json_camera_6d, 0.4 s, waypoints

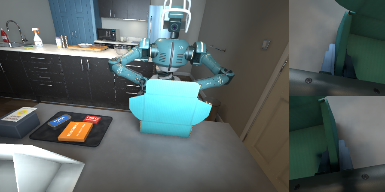R -12 134 717, -10 99 -10, -99 -10 4, 9. L 226 161 695, -10 99 -11, -99 -9 6, 9. Base. Camera 477, 5 -89 -46
{"right": {"position": [-0.012, 0.134, 0.717], "rotation": [-0.028, -0.099, -0.995, -0.994, -0.098, 0.038], "gripper": 0.009}, "left": {"position": [0.226, 0.161, 0.695], "rotation": [-0.045, -0.111, -0.993, -0.994, -0.093, 0.055], "gripper": 0.009}, "base": [0.000, 0.000, 0.000]}

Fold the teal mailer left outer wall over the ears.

{"right": {"position": [-0.011, 0.135, 0.716], "rotation": [-0.025, -0.106, -0.994, -0.994, -0.102, 0.036], "gripper": 0.024}, "left": {"position": [0.225, 0.162, 0.695], "rotation": [-0.045, -0.126, -0.991, -0.993, -0.105, 0.059], "gripper": 0.024}, "base": [0.000, 0.000, 0.000]}
